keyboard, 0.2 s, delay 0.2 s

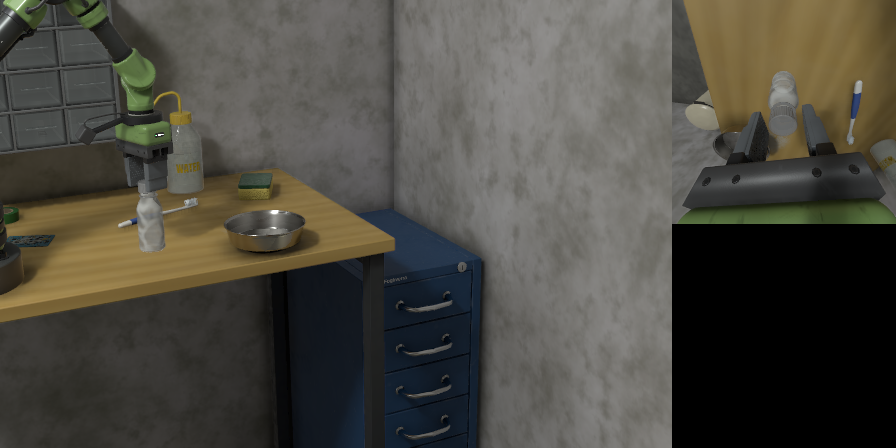R -331 439 1593, 0 100 0, -70 0 71, 44. Camera 563, -1 31 95, 100 2 0

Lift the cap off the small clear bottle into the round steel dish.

> f1 x17
